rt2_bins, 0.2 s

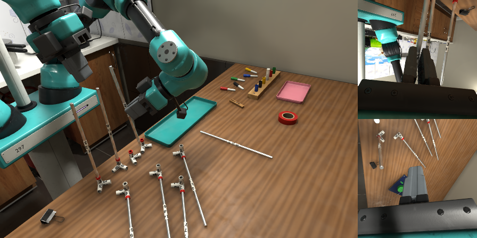R 607 -155 339, 34 10 -93, 88 32 36, 0. L 606 -33 177, -70 -46 -55, 52 -86 5, 7. Camera 1027 -472 533, -44 70 -55, 87 49 -8

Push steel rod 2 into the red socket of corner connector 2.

0 128 128 128 128 128 128 255 119 123 122 124 147 135 255
